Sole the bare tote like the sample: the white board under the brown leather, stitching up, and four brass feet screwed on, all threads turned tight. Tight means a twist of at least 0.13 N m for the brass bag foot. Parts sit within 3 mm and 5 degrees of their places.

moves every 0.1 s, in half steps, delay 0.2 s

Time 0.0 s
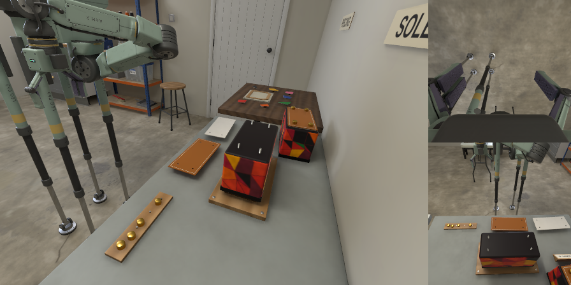C530 R387555396500600500470500405120e454515453

hold
B501498500
B505494500
B511487500
B516480500
B521474501
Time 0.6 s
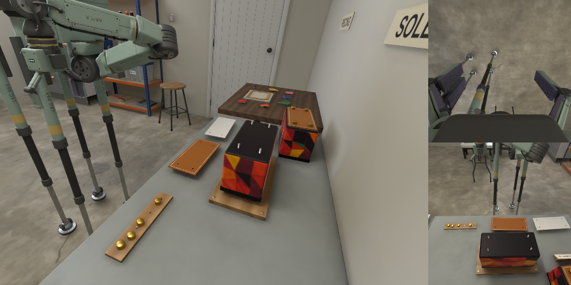C530 R388555393500600500470500405120e455515450

B525470501
B528466501
B530463500
B532460500
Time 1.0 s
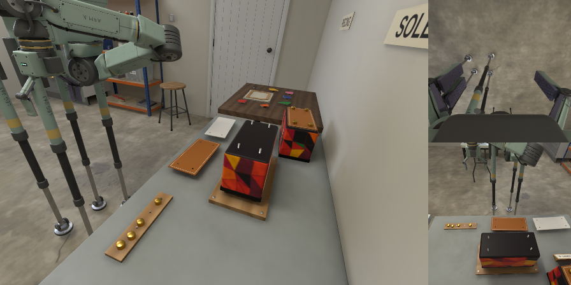C530 R394555378500600500470500405120e461515435

B534458501
B534458501
B533460501
B531462500
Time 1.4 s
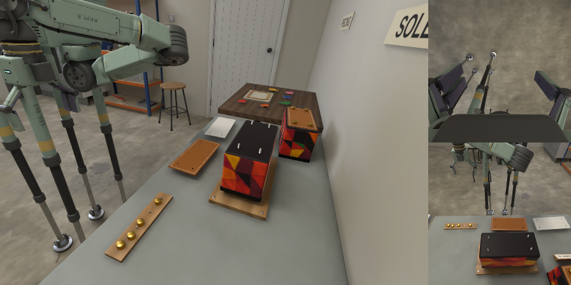C530 R402555360500600500470500404120e467515420

B529465501
B526468501
B521474500
B517479500
